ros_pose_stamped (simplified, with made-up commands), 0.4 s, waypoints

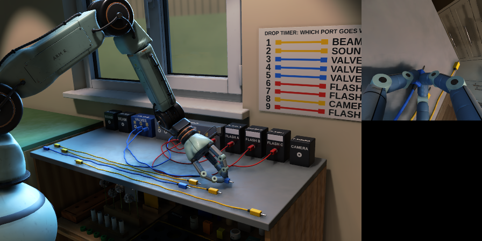R 443 -320 35, -1 -76 -65, -87 -31 38, 4, tips 0 -13 145, 3 2 142, -10 8 146. Base. Camera -403 -844 484, 76 60 -27, 61 -79 -6
pose: {position: {x: 0.4434, y: -0.3204, z: 0.0350}, orientation: {x: 0.782, y: -0.460, z: 0.210, w: 0.364}}
gripper: {position: 0.0038}
thumb: {thumb_x: 0.0000, thumb_y: -0.0129, thumb_z: 0.1451}
index: {index_x: 0.0035, index_y: 0.0022, index_z: 0.1417}
middle: {middle_x: -0.0098, middle_y: 0.0081, middle_z: 0.1460}
base: {forward: 0.0000, left: 0.0000, turn_left: 0.000}

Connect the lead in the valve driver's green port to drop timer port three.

pose: {position: {x: 0.4634, y: -0.2595, z: 0.0790}, orientation: {x: 0.828, y: -0.362, z: 0.258, w: 0.342}}
gripper: {position: 0.0000}
thumb: {thumb_x: 0.0000, thumb_y: -0.0028, thumb_z: 0.1400}
index: {index_x: 0.0004, index_y: 0.0003, index_z: 0.1397}
middle: {middle_x: 0.0033, middle_y: -0.0059, middle_z: 0.1370}
base: {forward: 0.0002, left: 0.0001, turn_left: 0.000}
